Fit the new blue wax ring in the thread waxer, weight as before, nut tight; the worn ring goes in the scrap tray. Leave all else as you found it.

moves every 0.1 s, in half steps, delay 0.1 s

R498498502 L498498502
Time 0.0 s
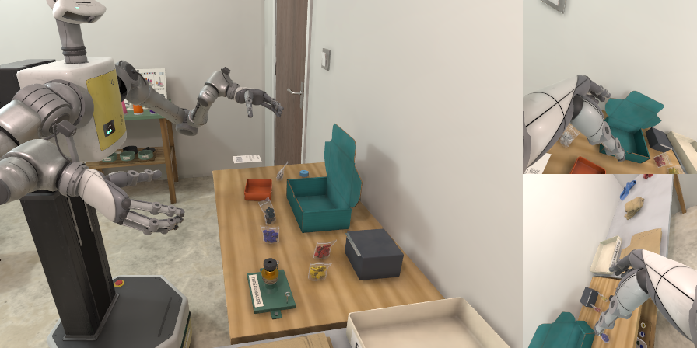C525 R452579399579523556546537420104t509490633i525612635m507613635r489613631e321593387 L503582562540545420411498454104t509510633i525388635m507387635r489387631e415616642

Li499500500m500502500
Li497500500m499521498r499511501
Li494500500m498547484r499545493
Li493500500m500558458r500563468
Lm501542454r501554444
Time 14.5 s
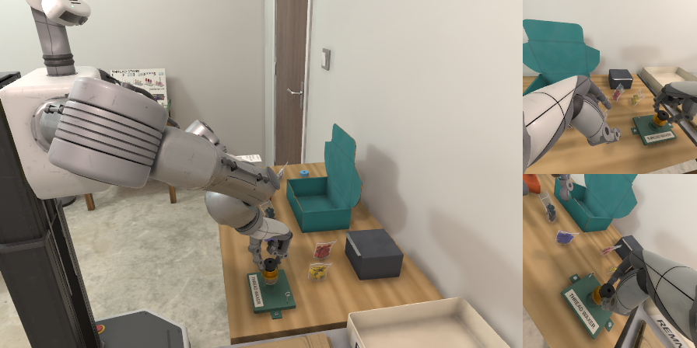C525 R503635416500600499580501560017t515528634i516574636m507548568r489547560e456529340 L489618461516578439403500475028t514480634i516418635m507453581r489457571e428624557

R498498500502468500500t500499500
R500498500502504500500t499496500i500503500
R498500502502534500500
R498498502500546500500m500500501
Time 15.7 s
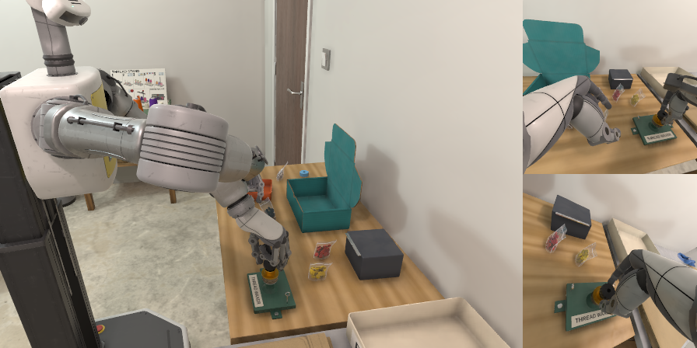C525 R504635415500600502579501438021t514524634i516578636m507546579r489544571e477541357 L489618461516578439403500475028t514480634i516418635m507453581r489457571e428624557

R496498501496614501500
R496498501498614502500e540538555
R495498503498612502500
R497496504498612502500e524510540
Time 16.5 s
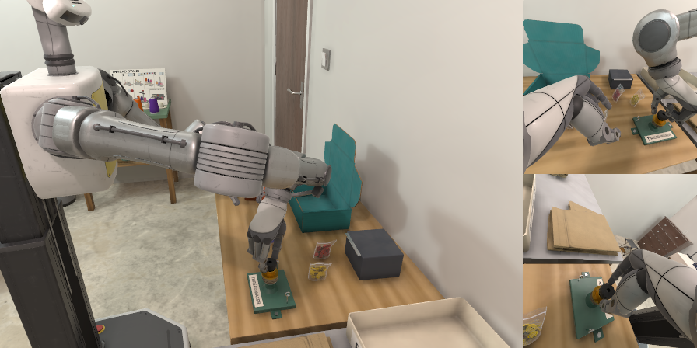C525 R503635416500600500430500428017t515527634i516574635m507546580r489543571e486551368 L489618461516578439403500475028t514480634i517418635m507453581r489457571e428624557

R498498500500474500500t500503500i500496500
R495498503500410500500t500503500i500497500
R495496505500390500500t501514497i502487497m500501498r500500498e508472515
R498496502500386500500t502524493i504477492m500500496r500500497
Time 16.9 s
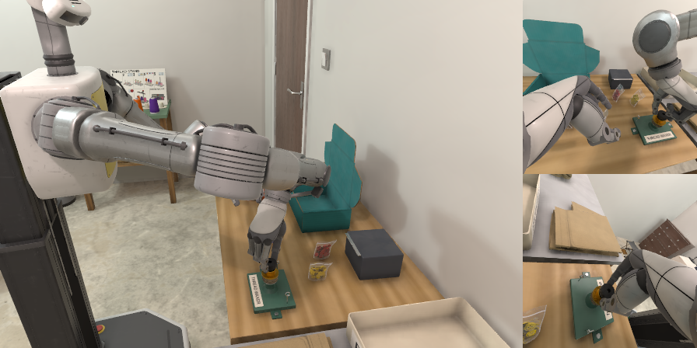C525 R503635416500600501468501405014t515529634i516573636m507547579r489543571e487549370 L489618461516578439403500475028t514480634i516418635m507453581r489457571e428624557

R500496500500386498500t502525491i505472489r500500497
R500496500500386498500t502526491i504471489m500500497r500500497
R500496502498388498500t502526491m500500497r500500497e478458470
R500496502498388498500t502527491m500500497r500500497
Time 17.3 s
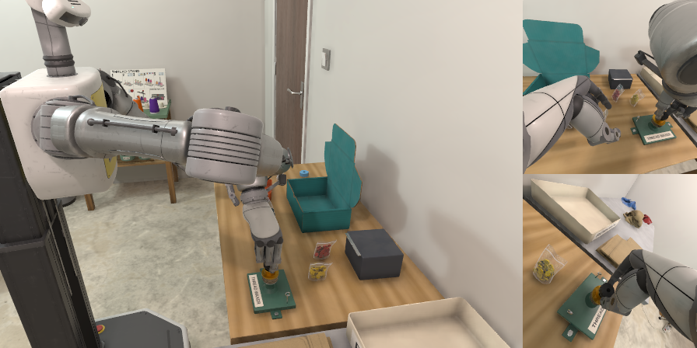C525 R503635415500600501550501413013t515530634i516571635m507547575r489543567e483541365 L489618461516578439403500475028t514480634i517418635m507453581r489457571e428624557

R499496504500388500500t502527491i505473490m500500497r500500497
R497496504500388500500t502527491m500500497r500501497
R497496504500388498500t502526491m500500497r500501497
R497496504502388498500t502526491m500500497
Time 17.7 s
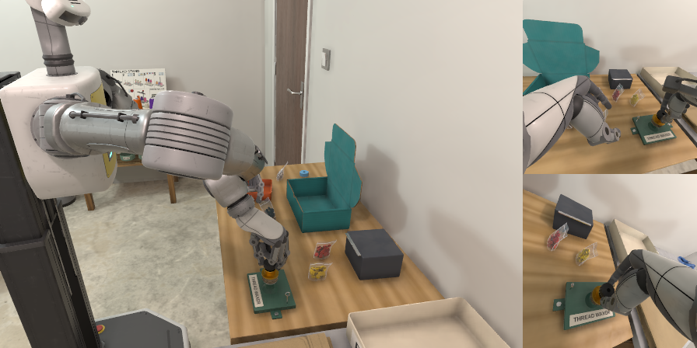C525 R504635415500600500598500478012t515530634i516571635m507547571r489544563e470534351 L489618461516578439403500475028t514480634i516418635m507453581r489457571e428624557

R497496504502386500500t502526491m500501497r500501498e421464439
R495496503502402500500t501513496i502486496m500500499r500500499
R495496503502428498500t500499500i500499500m500500502r500500501
R495496503502446500500i500501500
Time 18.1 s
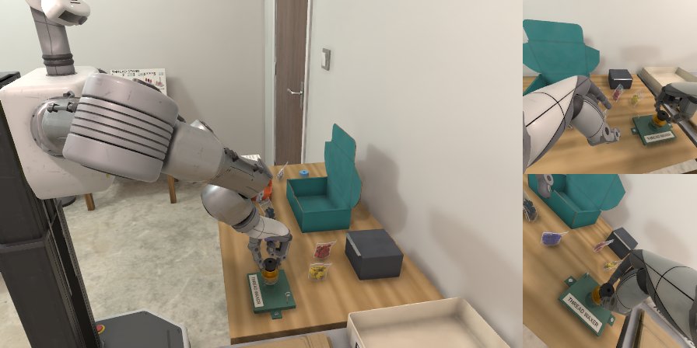C525 R504635415500600499588500547014t515530634i516572635m507547569r489545562e458528342 L489618461516578439403500475028t514480634i516418635m507453581r489457571e428624557

R493498503502452500500t500499500
R495498503502454500500
R498498502502482500500t500499500i501500500
R502498500502518500500t500497500i501501500
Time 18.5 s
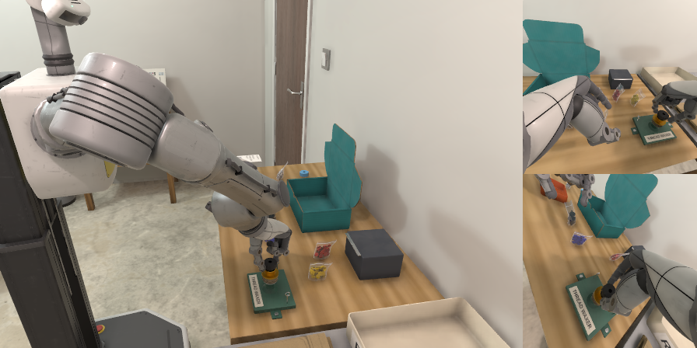C525 R503635416500600500572500569017t515527634i516574635m507547571r489545563e458524343 L489618461516578439403500475028t514480634i517418635m507453581r489457571e428624557

R496500499500536500500t500498500i500502500
R498498500500542500500
R500498502500542500500t500498500m500500501r500499501
R499498504498552500500t500499500
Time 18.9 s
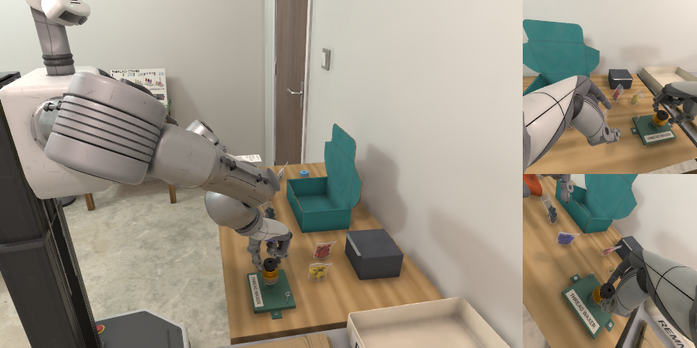C525 R503635415499600501589500546020t514526634i516576635m507547571r489544563e457529341 L489618461516578439403500475028t514480634i517418635m507453581r489457571e428624557

R499498504498578500500t500499500m500500504r500499504
R500498502498602500500m500500506r500500506
R498498502498612498500m499500506r500500506e586534569
R497498504496614499500m499500502r500500504
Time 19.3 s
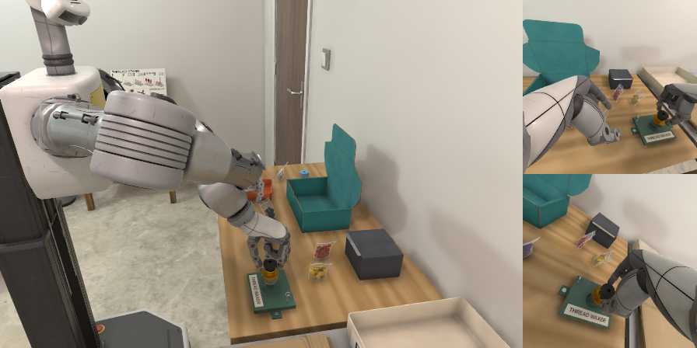C525 R504635415500600502598501480020t514525634i516576635m507547577r489543569e468535349 L489618461516578439403500475028t514480634i517418635m507453581r489457571e428624557

R497496504496614499500m500500502r500500502
R496498501496612501500m500500502
R496498501498612502500r500500501e554536567
R496500501498614502500
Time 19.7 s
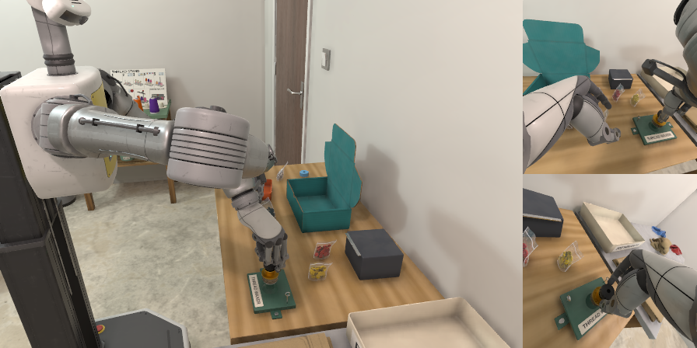C525 R504635415501600502550501414020t514525634i516576635m507547579r489543571e482543363 L489618461516578439403500475028t514480634i517418635m507453581r489457571e428624557

R496498501498614502500
R495498503497612504500e521526532
R497498504499612504500e516512527
R500498502500612502500t500502500i500498500m500500501
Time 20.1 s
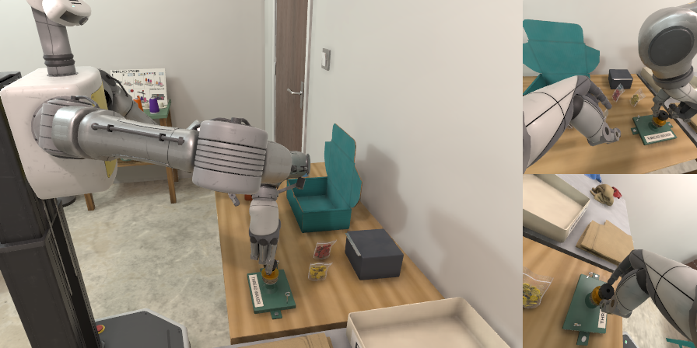C525 R503635416500600500469500405020t514525634i516576635m507547579r489543571e487548370 L489618461516578439403500475028t514480634i517418635m507453581r489457571e428624557

R498498502500612500500t501504500i500495500
R496498501500596500500
R498498502502554502500t501504500i500495500
Rt500503499i500497499
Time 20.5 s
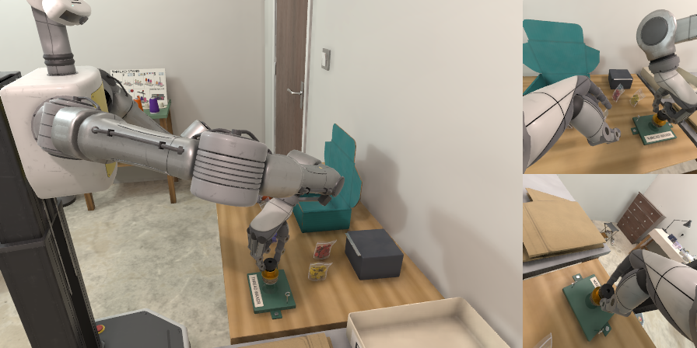C525 R503635415500600500418500442016t515527634i516573636m507546580r489543571e485553367 L489618461516578439403500475028t514480634i516418635m507453581r489457571e428624557

Rt501513497i502487496m500501498r500500498
Rt502523493i504477492m500500496r500500497
R498498502500482498500t502526491i504474490r500500497
R498496500500440498500t502526491i504473490m500500497r500500497
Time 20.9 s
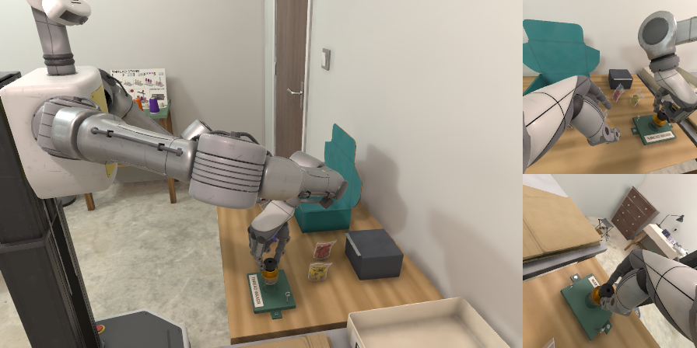C525 R503635416500600501421500439013t515530633i517571635m507547577r489543569e485552367 L489618461516578439403500475028t514480634i517418635m507453581r489457571e428624557

R498496502500404500500t502526491m500500497r500500497
R498496502498390500500t502526491m500500497r500500497e511468520
R498496502498388498500t502525491m500500497r500500497
R498496502500388498500t502525491m500500497r500501497
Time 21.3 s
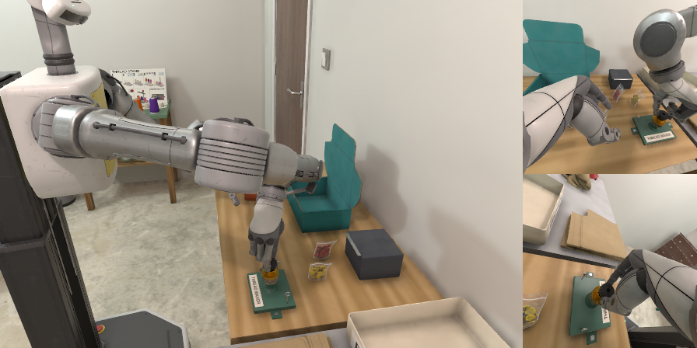C525 R503635416500600500485500401012t515530633i518571635m507547573r489543565e487546370 L489618461516578439403500475028t514480634i517418635m507453581r489457571e428623557

R498496502500388500500t502525491m500500497r500501497
R500498502500388500500t502525492m500500497r500501497
R500496502500388498500t502525491m500501497r500501498
R498496502500388498500t502525491
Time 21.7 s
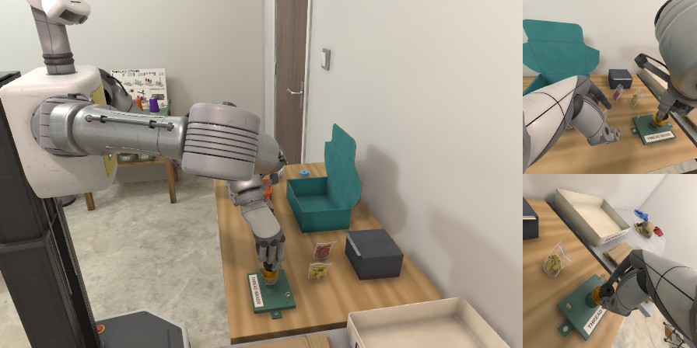C525 R503635415500600501564501423013t515530633i517571635m507547569r489545561e481540363 L489618461516578439403500475028t514480634i517418635m507453581r489457571e428623557

R498498502500388498500t502525491r500502499e441460438
R497496504500388500500t502525491m500501499
R497496504500390500500t502526491
R497498504502388500500t502525492
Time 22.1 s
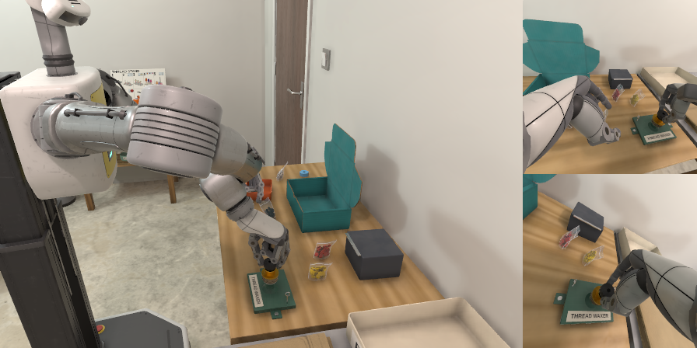C525 R504635415499600499600501495013t515530633i517571635m507549568r489547560e467532348 L489618461516578439403500475028t514480634i517418635m507453581r489457571e428624557

R495496503502398500500t502516496i502484495
R495496503502422498500t500503499i500497499
R495498503504442501500t500499500i500501500e483480493
R495498503504450503500
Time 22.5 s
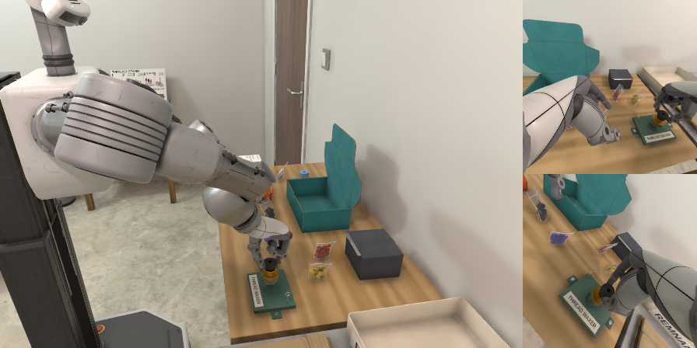C525 R503635415500600499584501554015t515529633i517573635m507549568r489547560e457527342 L489618461516578439403500475028t514480634i517418635m507453581r489457571e428624557

R495498503502452500500t500499500
R498498502502476500500t500499500i501499500
R500498500500512500500t500497500i501501500
R498500502500534500500i500502500
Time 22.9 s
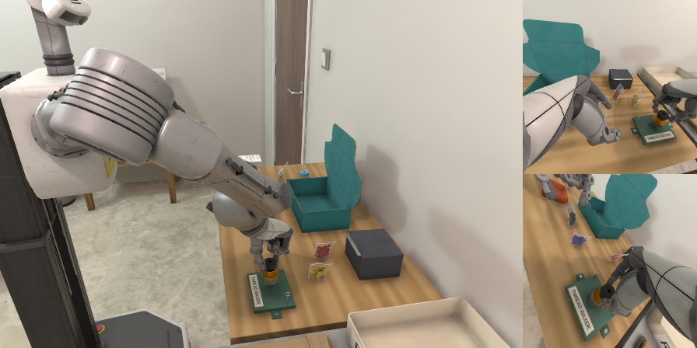C525 R503635416499600500575501566018t515527634i518574635m507549568r489547560e457525342 L489618461516578439403500475028t514480634i517418635m507453581r489457571e428624557

R498498500500542498500
R500498502500542498500
R500498502498548500500
R498498502498574500500t500499500m500499505r500498505
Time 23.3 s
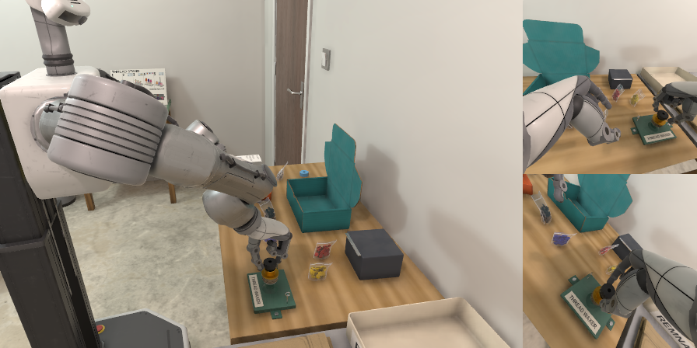C525 R503635415499600501592500539020t515526634i517576635m507549568r489547560e458530341 L489618461516578439403500475028t514480634i516418635m507453581r489457571e428624557

R498498502498598500500i499500500m500498508
R499498504498610500500m500499509r500499506e583534562
R497498504498614500500i499501500m500500507r500499506
R497498504496614499500t500500501m500500505r500499505e586538585
